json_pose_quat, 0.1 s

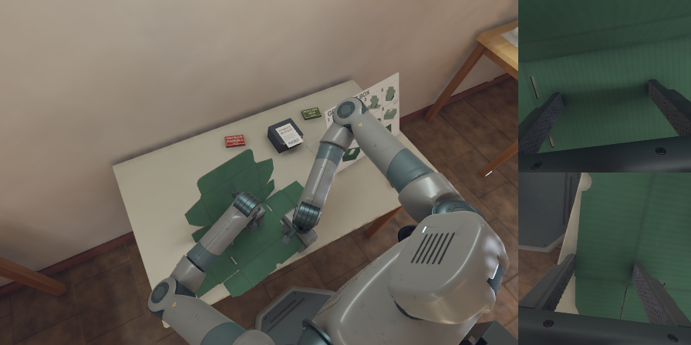R 355 -104 14, 4 0 -100, 100 -1 4, 81. L 493 23 15, 5 0 -100, -2 -100 0, 122. Base. Camera 159 279 1149, 38 -35 -85, -62 -78 4
{"right": {"position": [0.355, -0.104, 0.014], "rotation": [0.014, 0.710, 0.704, 0.014], "gripper": 0.081}, "left": {"position": [0.493, 0.023, 0.015], "rotation": [0.000, 1.000, -0.008, 0.023], "gripper": 0.122}, "base": [0.000, 0.000, 0.000]}

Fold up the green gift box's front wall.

{"right": {"position": [0.359, -0.104, 0.018], "rotation": [0.020, 0.710, 0.703, 0.021], "gripper": 0.080}, "left": {"position": [0.489, 0.023, 0.005], "rotation": [0.000, 1.000, -0.016, 0.020]}}
